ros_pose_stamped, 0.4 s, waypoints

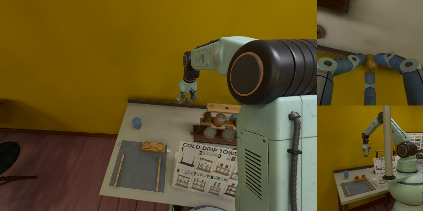R 536 123 960, 1 0 -100, 26 96 0, 18, tips 0 -17 145, 13 8 145, -16 9 146. Base. Head 6 52. Camera 48 218 1516, 61 6 -79, 10 -99 0
pose: {position: {x: 0.5363, y: 0.1235, z: 0.9597}, orientation: {x: 0.133, y: 0.991, z: 0.001, w: 0.004}}
gripper: {position: 0.0178}
thumb: {thumb_x: 0.0000, thumb_y: -0.0166, thumb_z: 0.1449}
index: {index_x: 0.0135, index_y: 0.0085, index_z: 0.1455}
middle: {middle_x: -0.0159, middle_y: 0.0089, middle_z: 0.1455}
base: {forward: 0.0000, left: 0.0000, turn_left: 0.000}
head: {pan: 0.104, tilt: 0.908}

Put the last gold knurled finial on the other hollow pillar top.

pose: {position: {x: 0.5091, y: 0.0913, z: 1.0186}, orientation: {x: -0.113, y: 0.994, z: -0.002, w: 0.002}}
gripper: {position: 0.0220}
thumb: {thumb_x: 0.0000, thumb_y: 0.0108, thumb_z: 0.1273}
index: {index_x: -0.0221, index_y: -0.0100, index_z: 0.1155}
middle: {middle_x: 0.0194, middle_y: -0.0120, middle_z: 0.1155}
